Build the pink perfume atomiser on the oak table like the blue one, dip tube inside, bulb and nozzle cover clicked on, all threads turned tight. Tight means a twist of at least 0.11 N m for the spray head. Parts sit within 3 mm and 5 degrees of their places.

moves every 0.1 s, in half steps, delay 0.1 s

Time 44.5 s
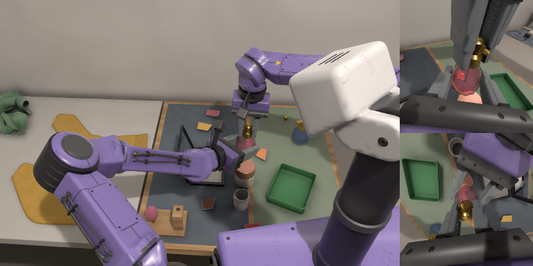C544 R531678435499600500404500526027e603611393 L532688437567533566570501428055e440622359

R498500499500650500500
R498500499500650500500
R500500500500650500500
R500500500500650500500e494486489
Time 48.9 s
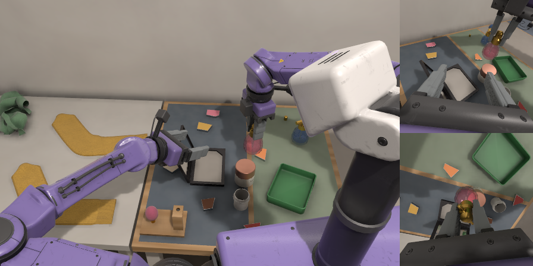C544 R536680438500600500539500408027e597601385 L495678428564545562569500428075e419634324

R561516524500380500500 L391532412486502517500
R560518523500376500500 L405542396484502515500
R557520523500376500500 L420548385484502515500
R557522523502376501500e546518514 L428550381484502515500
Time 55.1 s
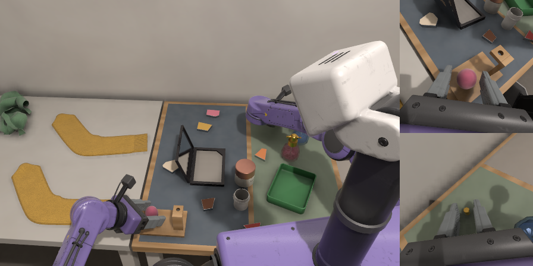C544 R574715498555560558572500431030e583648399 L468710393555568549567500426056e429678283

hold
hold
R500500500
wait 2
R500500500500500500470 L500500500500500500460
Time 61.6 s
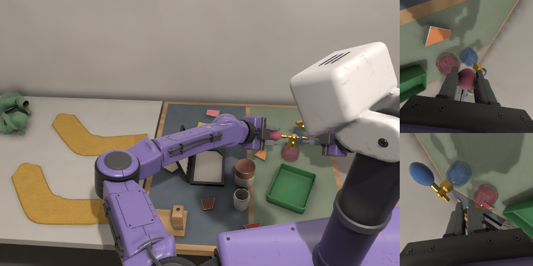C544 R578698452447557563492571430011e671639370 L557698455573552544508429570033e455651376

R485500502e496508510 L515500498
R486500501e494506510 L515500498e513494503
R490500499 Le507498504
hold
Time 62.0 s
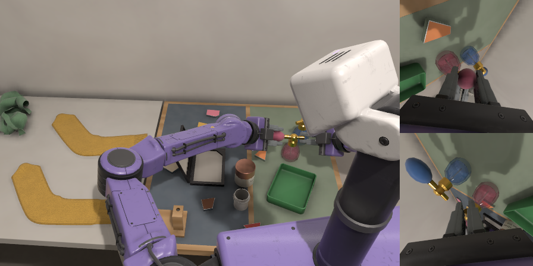C544 R576698452447557563492571430011e671641372 L559698454573552544508430570033e457650377

L500498500
hold
L501498498500500500500
hold
hold
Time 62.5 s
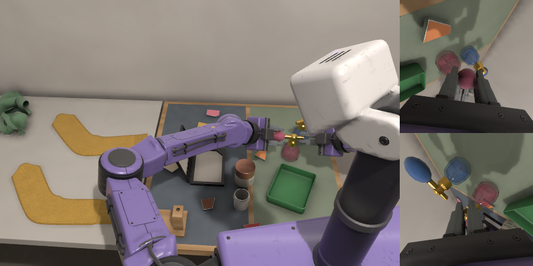C544 R576698452447557563492571430011e670641372 L559698454573553544508430570033e457650377

R493498499500498500500 L511498496500502500500
R486496498502496501500e495506506 L522498493500504497500
R481496497502494501500e498512506 L530498489
R477494496503492503500 L535496488498506496500
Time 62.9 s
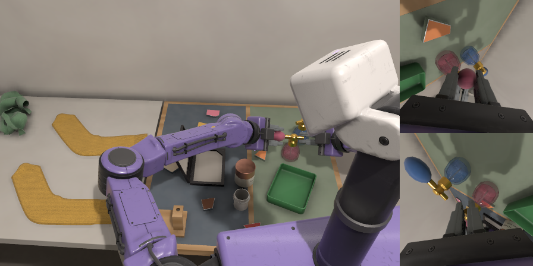C544 R576698452447557563492571430011e670641372 L559698454573553544509430570033e457650377

R476494497 L536496486
hold
hold
hold
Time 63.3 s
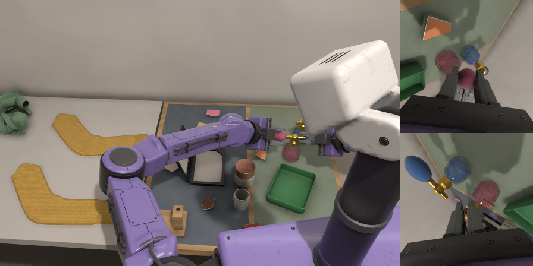C544 R576698452447557563493571430011e671642371 L560698454573553543509430571033e457650377

R483498498502496501500 L521498492500504497500
R490500499502498501500 L512500495500502497500
R497502500 L507500498500500500500
R502502501500500500500 L500500500
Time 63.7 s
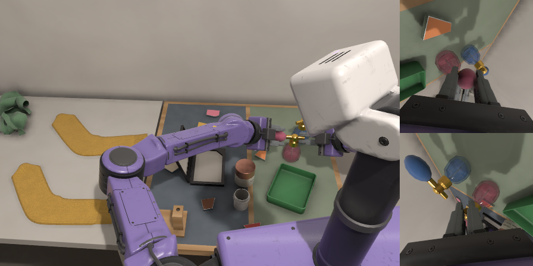C544 R575698452447557563493571430011e671642371 L560698454573553543509430571033e457650377

L499500502
R502502501 L496500502
hold
hold
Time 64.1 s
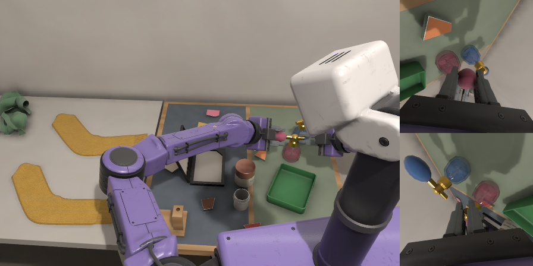C544 R576698452447556563493571430011e671642371 L560698454573553543509430571033e458650377

hold
R504502501500500500526 L496500502500500500526
hold
R502500501
hold
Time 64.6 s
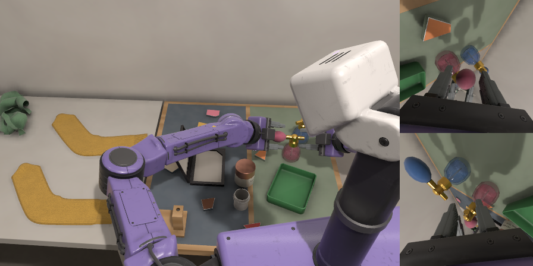C544 R576698452447556563493571430037e671643371 L560698454573553543509430571059e457650377

R502494494 L495494496
R510484485 L484486491
R522470474 L470472482
R531452461 L457454473
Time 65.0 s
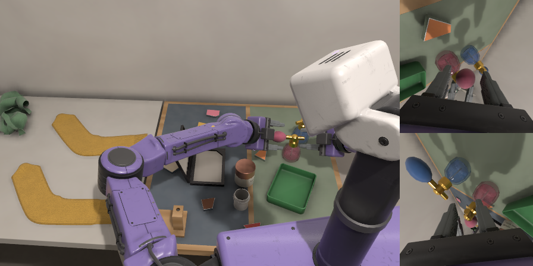C544 R577697451447556563493571430037e672643370 L559698454573553543509430571059e456650377

R537434455 L450434469e445466465
R536418452 L447420467e444466461
R534412458 L454414470e451466462
R526416467 L463418476e460472467
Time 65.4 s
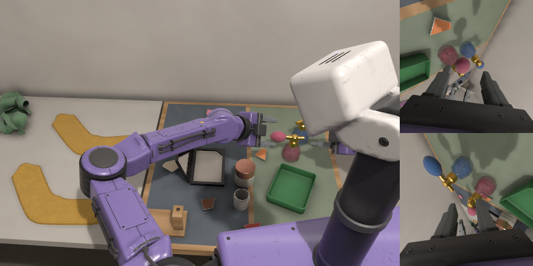C544 R582688445447556563493571430037e677645359 L551689449573553543509430571059e448644372

R518430476 L472432483
R512446484 L481446489
R506464490 L490466494
L494480498
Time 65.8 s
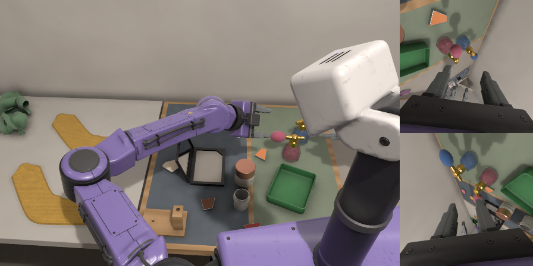C544 R586675440447556563493571430037e680648352 L546676446573553543509430571059e443640367

R503492497 L498492499
hold
hold
hold
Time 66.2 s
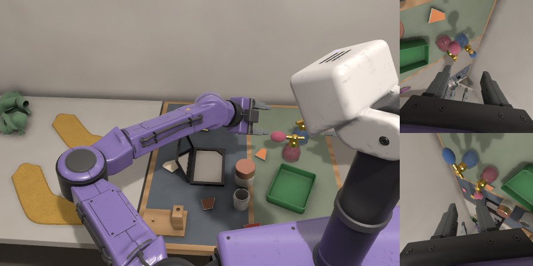C544 R587673439447556563493571430037e680648351 L545674445573553543509430571059e442639367

hold
hold
hold
hold
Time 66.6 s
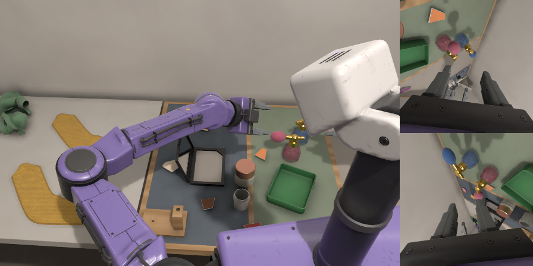C544 R587673439447556563493571430037e680648351 L545674445573553543509430571059e442639367

hold
hold
hold
hold
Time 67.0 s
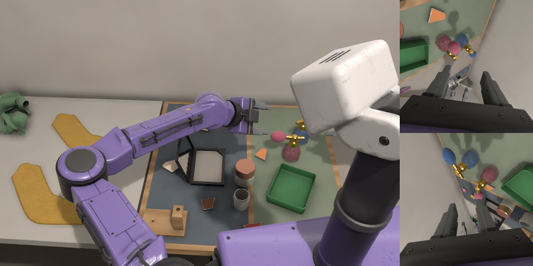C544 R587673439447556563493571430037e680648351 L545674445573553543509430571059e442639367

done
